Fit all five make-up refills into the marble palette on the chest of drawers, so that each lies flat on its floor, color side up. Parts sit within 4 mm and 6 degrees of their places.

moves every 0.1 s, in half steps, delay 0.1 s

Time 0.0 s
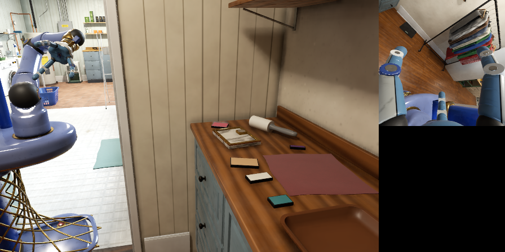C520 R372526485493536407410457490142t500418647i571541647m429541647e306514584

hold
R500502500t500506500i495497500m505497500
R500506500t500512500i490494500m510494500
R500506500t500511500i490494500m510494500
Rt500509499i491495499m509495499
Rt500506500i491495500m509495500
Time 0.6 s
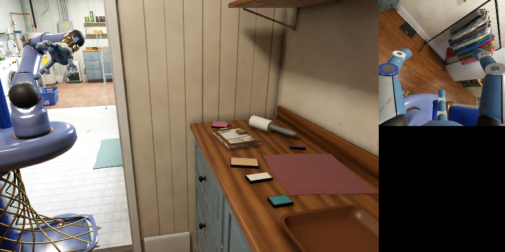C520 R372527485493536407410457490126t500429647i562536647m438536647e306514584

Rt500505500i490495500m510495500
Rt500506500i490494500m510494500
Rt500507500i490494500m510494500
Rt500508500i490494500m510494500 B500498500
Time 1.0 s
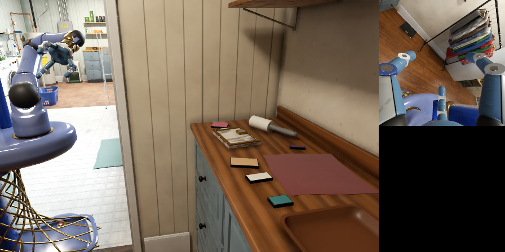C520 R372527485493536407410457490104t500436647i551530647m449529647e306514584

Rt500508500i490494500m510494500 B499490500
Rt500508500i496498500m504498500 B498479500
Rt500508500i496498500m504498500 B497467500
Rt500509500i497498500m503498500 B497458500
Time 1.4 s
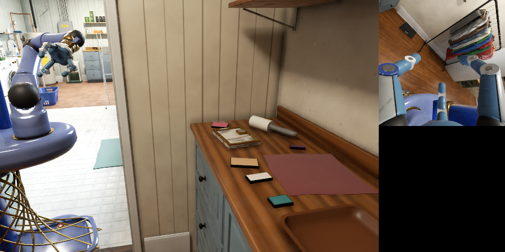C520 R373527481493536407410457490081t500446647i540523647m460523647e308514580

Rt500505500i499500500m501500500 B496451500
Rt500505499i491495498m509495498 B496448500
Rt500501500i499499500m501499500 B496447500
Rt500503500i497498500m503498500 B496449500
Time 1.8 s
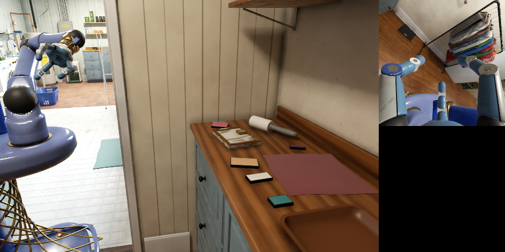C520 R381527462493536407410457490072t500454647i537522647m463522647e315514562

Ri503501501m497501501 B496454500
Ri502501500 B497462500
Rt500501500 B498473500
B499485500
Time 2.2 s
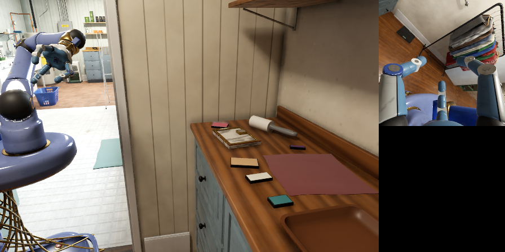C520 R388527444493536407410457490068t500457647i536521647m464521647e322514544

B500493500
B502492500
B505484500
B508474500
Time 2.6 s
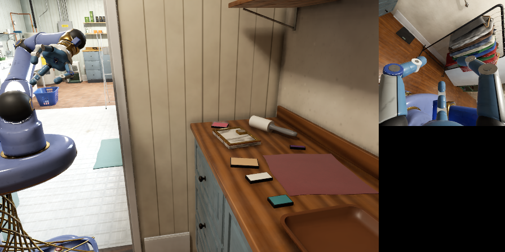C520 R390527440493536407410457490069t500457647i537521647m463521647e325514539

B510466500
B512459500
B513453500
B515446500
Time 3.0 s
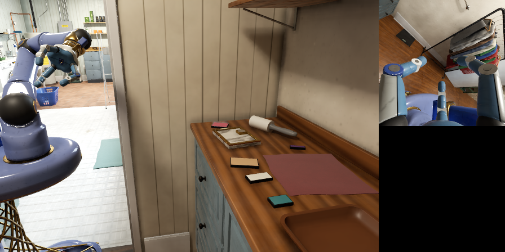C520 R398527431493536407410457490069t500457647i537521647m463521647e335514529

B517440499
B519436499
B519433500
B519432500
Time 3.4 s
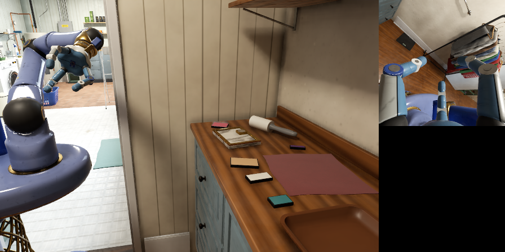C520 R415527413493536407410457490069t500457647i537521647m463521647e352514510

B519431500
B519433499
B519435499
B518438500
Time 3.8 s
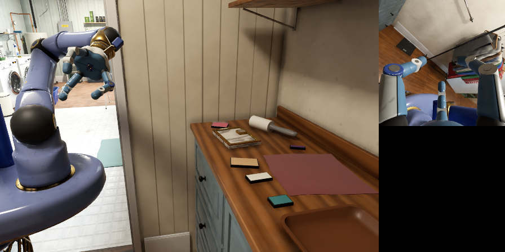C520 R435527391493536407410457490069t500457647i537521647m463521647e372514487

B516442500
B515448500
B513454500
B511462499
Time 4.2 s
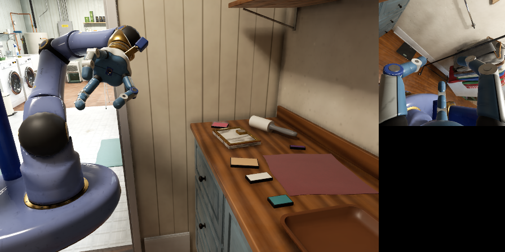C520 R455527369493536407410457490069t500457647i537521647m463521647e390514469

B508470499
B506478500
B504487500
hold
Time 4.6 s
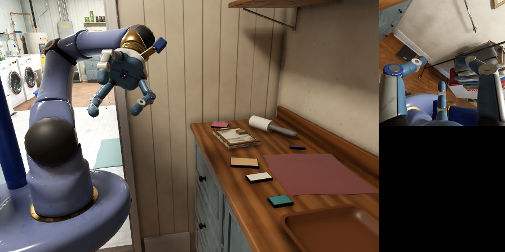C520 R465527358493536407410457490069t500457647i537521647m463521647e399514458

hold
hold
hold
hold
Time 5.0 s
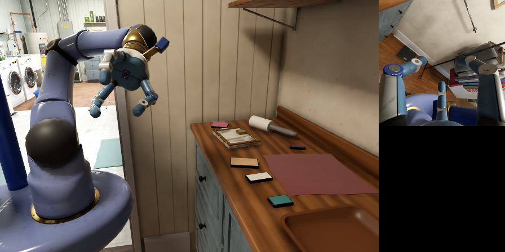C520 R465527358493536407410457490069t500457647i537521647m463521647e400514457

hold
hold
R505500503502498499500
R515502508506494500500
R526506514510490499500
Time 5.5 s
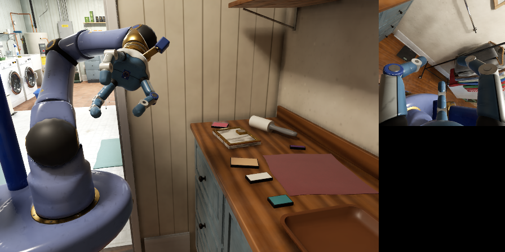C520 R465527358493536407410457490069t500457647i537521647m463521647e400514457

R537508523516484499500
R549510534520478497500
R559510543527474497500
R568510557531470498500e482444445
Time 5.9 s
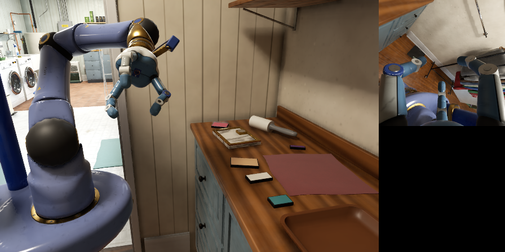C520 R474529363504546411412460475069t500457647i537521646m463521647e398509453

R573510573535464499500
R576508588542458501500
R576502605547454501500
R572494615551452500500e497432404
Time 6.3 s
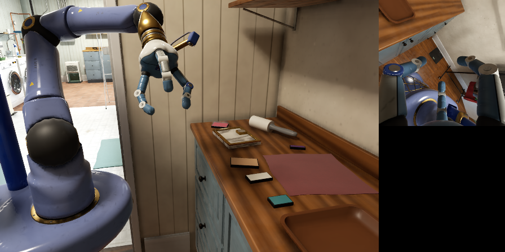C520 R490532378524567429422470445069t500457647i537521646m463521647e395497440

R564484614552450499500e501434390
R551478595552450497500e507440384
R544476574547454497500e514450385
R544482563544460498500e529458393
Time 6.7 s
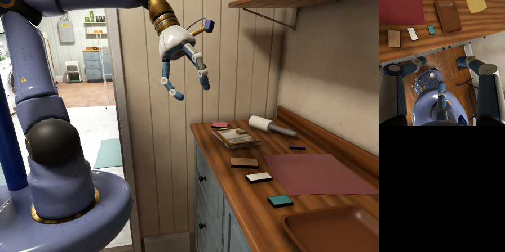C520 R504530402543585469447496415069t500457647i537521646m463521647e396484419

R548492562542462501500e549464401
R552504561539464504500e563472411
R553518550531470504500e573480427
R552538535523476505500e573488446
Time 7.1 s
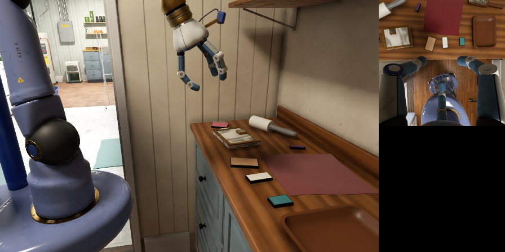C520 R514528417545589508472522407069t500457647i537521646m463521647e405476398

R549554521514482504500e571494461
R547568516508484504500e570498476
R545580514501486504500e571502493
R540586518495486504500
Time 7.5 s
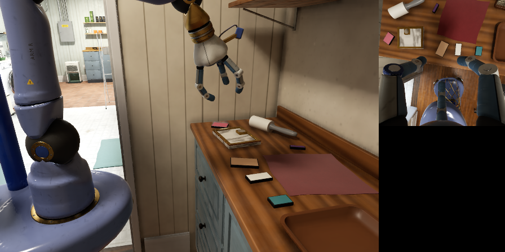C520 R524538423539589524484532407069t500457647i537521646m463521647e421474389

R534590520491486503500
R529590518485486501500e556510536
R525586517482486498500e546512550
R520580521479486494500e537516561
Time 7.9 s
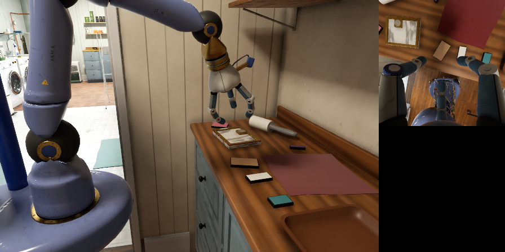C520 R532557427534591522493526404069t500457647i537521646m463521647e435476393

R518570517477486493500e528518564
R515556514476486491500e516518566
R515544512475486487500e505518566
R515532512474484486500e494518565
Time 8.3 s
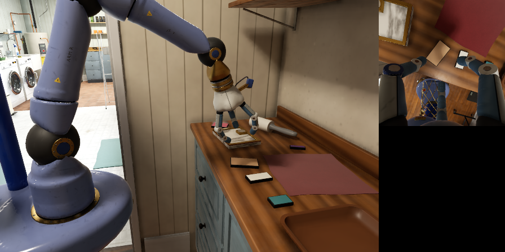C520 R536572430535593511505510401069t500457647i537521646m463521647e442479407

R513518513476484485500e488518563
R511506515477486482500e480516560
R511496515479486482500e474516555
R511490513480486484500e472516549
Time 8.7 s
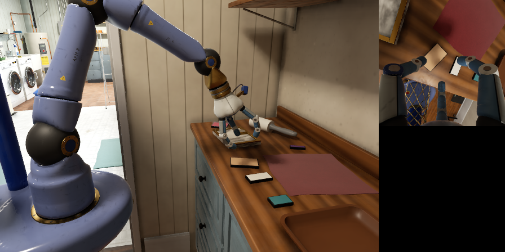C520 R538576432543590501515494401069t500457647i537521646m463521647e440483420

R509486514482488483500e470516544
R508482516486490484500e470514537
R505480515489490485500e472512530
R504480513490492489500
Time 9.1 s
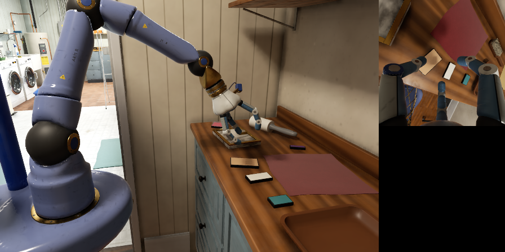C520 R541573436555583493523477406069t500457647i537521646m463521647e434486429

R503484509492494490500
R504488505496496493500
R501494504497498497500
hold
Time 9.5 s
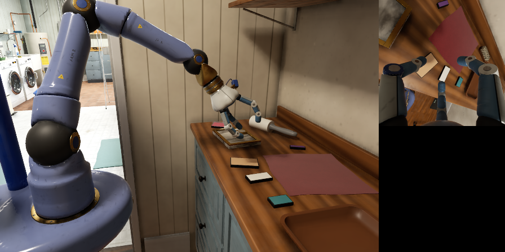C520 R542569438561579491526470408069t500457647i537521646m463521647e430487432

hold
hold
R501514502
R504530505
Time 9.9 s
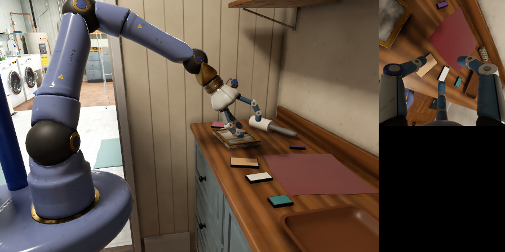C520 R542569438561578491526469408069t500457647i537521646m463521647e430488432

R506550506
R507564508499500498500
R505558509
R502544506
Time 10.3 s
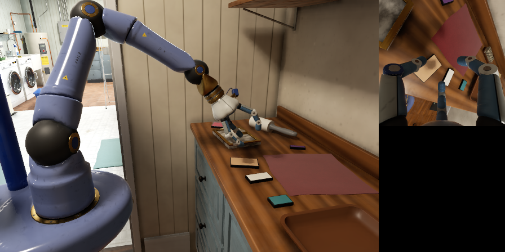C520 R543579439562578490525469409069t500457647i537521646m463521647e433491437

R501526502
R502514499
R500508500
hold
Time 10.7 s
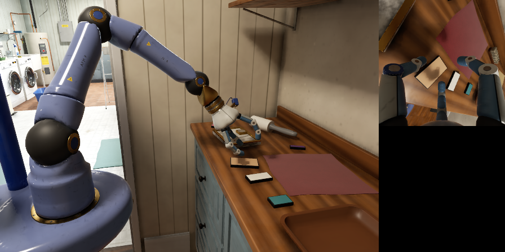C520 R544586440562578490525468409069t500457647i537521646m463521647e436494440

hold
hold
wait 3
R505504496
R511508490
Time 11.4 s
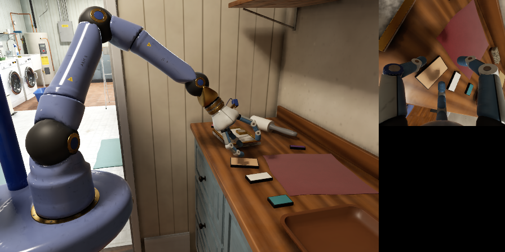C520 R544586440562578490525468409069t500457647i537521646m463521647e436494440

R520514483500498500500
R523518480
R521522480
R514526485
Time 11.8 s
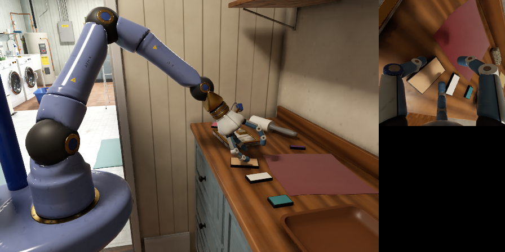C520 R548590437562578491526468409069t500457647i537521646m463521647e441495439

R508524491
R501520497
R500516500
R500514500t500503500i498499500m503499500
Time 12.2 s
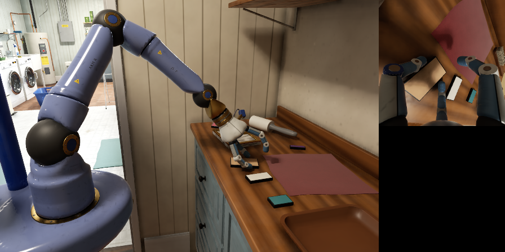C520 R549595435562578491526468409069t500457647i537521646m463521647e445496439

R500508500t500505500i496498500m505498500
R499508498500500500500t500505500
Rt500505500i496498500m504497500
Rt500501500i499499500m501498499
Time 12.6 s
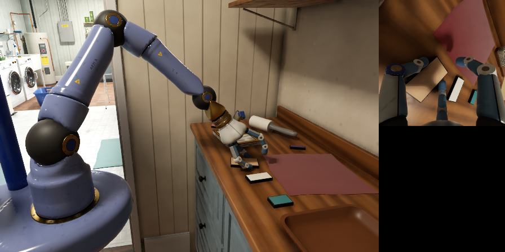C520 R549595435563578492526469409061t500462646i534520647m467520647e446497439

Rt500503499i495497498m505495498
R501506497t500506499i492496498m508493498
Ri493496498m508494498
Rt500507499i495497499m508494498
Rm507493498
